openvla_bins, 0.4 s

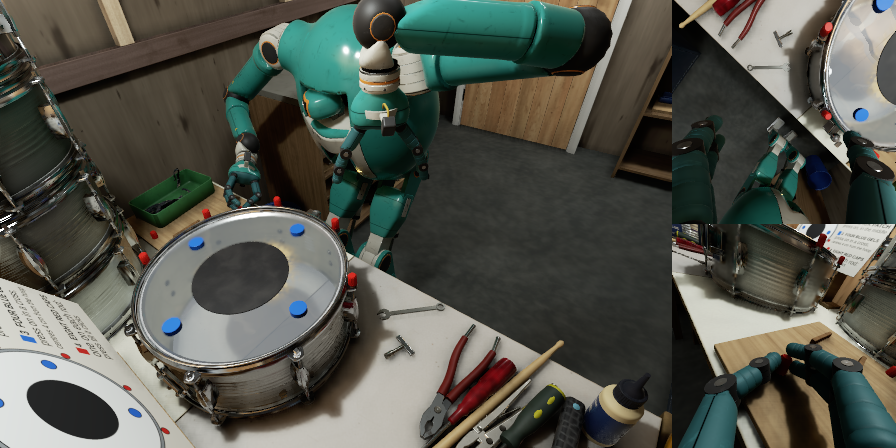R -260 -52 1026, 5 83 -55, -94 -15 -31, 6, tips 0 -12 145, 12 10 145, -12 12 147. L 77 -90 649, 8 78 62, -100 8 3, 126, tips 0 75 146, 12 -74 146, -12 -74 146. Base. Camera 1378, -7 -77 -64

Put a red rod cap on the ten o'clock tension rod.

128 130 130 128 128 128 0 128 128 128 128 128 128 128 128 128 128 128 128 128 128 128 255 128 128 128 128 128 128 128 128 128 128 128 128
